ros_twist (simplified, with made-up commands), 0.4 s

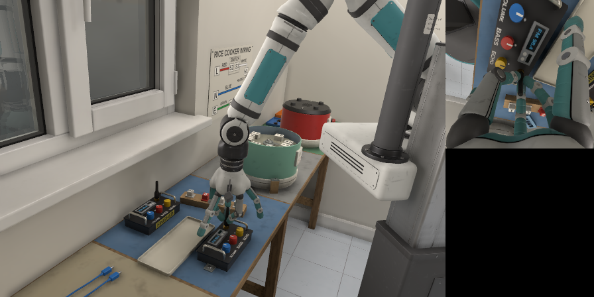R 143 455 63, 0 -1 -100, 93 37 0, 7, tips 0 -11 145, 100 -32 140, 10 8 145, -4 11 145, -89 -29 145. Base. Camera -634 648 579, 91 -19 -37, -18 -98 7

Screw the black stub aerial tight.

twist: {linear: {x: 0.000, y: 0.003, z: -0.006}, angular: {x: 0.00, y: 0.00, z: 0.23}}
gripper: {position: 0.009}
thumb: {thumb_x: -0.008, thumb_y: -0.053, thumb_z: 0.035}
index: {index_x: 0.000, index_y: 0.000, index_z: 0.000}
middle: {middle_x: 0.058, middle_y: 0.029, middle_z: 0.039}
ring: {ring_x: -0.009, ring_y: 0.052, ring_z: 0.030}
little: {little_x: 0.000, little_y: 0.000, little_z: 0.000}
cmd_vel: {linear: {x: 0.000, y: 0.000}, angular: {z: 0.000}}
